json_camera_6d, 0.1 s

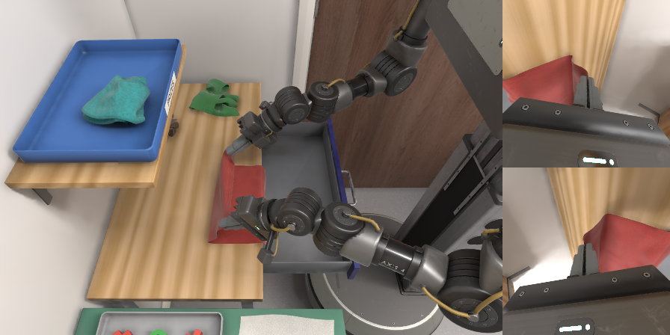R -54 -46 917, -75 53 39, 62 36 69, 2. L -59 132 778, -74 22 63, -62 -60 -51, 2. Base. Camera 1557, -2 -61 -79
{"right": {"position": [-0.054, -0.046, 0.917], "rotation": [-0.225, -0.764, 0.604, 0.622, 0.364, 0.693], "gripper": 0.002}, "left": {"position": [-0.059, 0.132, 0.778], "rotation": [-0.268, 0.766, -0.584, -0.617, -0.602, -0.507], "gripper": 0.002}, "base": [0.000, 0.000, 0.000]}

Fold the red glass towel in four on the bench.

{"right": {"position": [-0.029, -0.041, 0.924], "rotation": [-0.217, -0.766, 0.605, 0.603, 0.382, 0.701], "gripper": 0.000}, "left": {"position": [-0.035, 0.138, 0.785], "rotation": [-0.260, 0.766, -0.588, -0.598, -0.606, -0.525], "gripper": 0.000}, "base": [0.000, 0.000, 0.000]}
